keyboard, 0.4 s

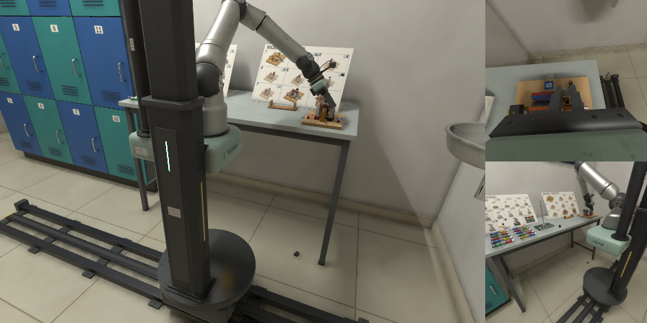R 400 293 1164, 59 77 -25, -38 -1 -93, 15. Base. Camera 1141, 1 44 90, 100 -2 0

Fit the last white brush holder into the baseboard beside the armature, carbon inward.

> f2 z15
